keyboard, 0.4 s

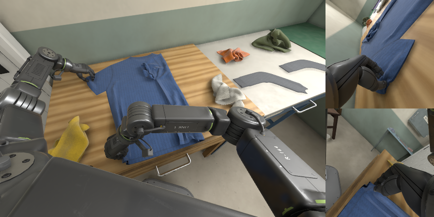R -144 456 121, 0 100 0, -94 0 -35, 0, tips 13 33 105, 18 43 106, 3 41 106, -11 38 103, -23 39 91. L -409 484 542, -3 99 17, -90 4 -42, 13, tips 12 -24 105, 17 -50 106, 3 -50 106, -10 -52 102, -24 -53 92. Base. Head 14 54. Camera 637, 0 82 58, 100 0 0

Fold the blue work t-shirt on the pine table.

L> d2 w1 l1 x13 thumb 0 -5 0 index 0 7 0 middle 0 6 0 ring 0 6 0 little 0 6 0
